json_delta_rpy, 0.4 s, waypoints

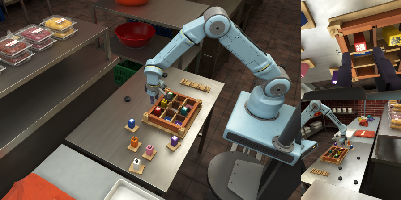R 553 231 130, -1 0 -100, -3 -100 0, 34. Camera 142 1046 938, 35 -67 -66, -88 -48 3

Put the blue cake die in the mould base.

{"arm": {"position": {"x": 45.4, "y": 131.6, "z": -29.4}, "rotation": {"roll": 0.0, "pitch": -0.2, "yaw": -2.5}}}
